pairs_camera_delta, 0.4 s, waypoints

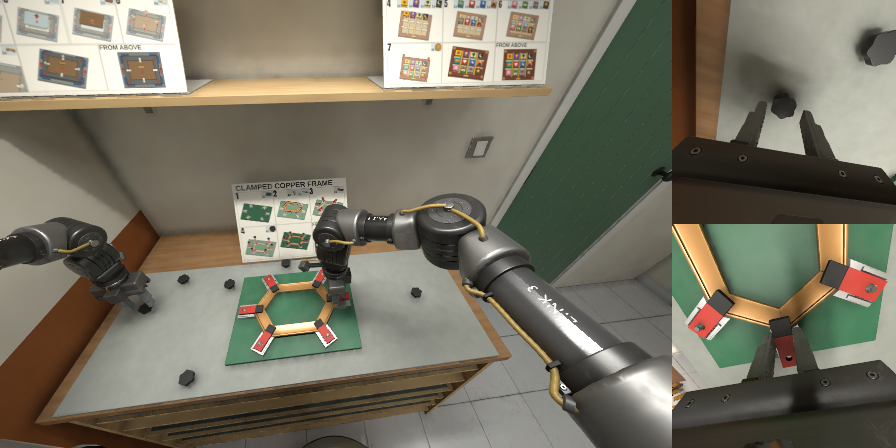R -3 221 694, 0 76 65, -12 -64 76, 23. L -598 245 690, 0 76 65, 97 -15 18, 44. Base. Camera 688, 0 -76 -65

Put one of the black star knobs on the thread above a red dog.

R: position x=+1 y=+1 z=+1 grip=-23 | L: position x=+0 y=+2 z=+3 rotation rx=+0.0 ry=+0.4 rz=+0.3 | base forward=+0 left=+0 turn_left=+0.0
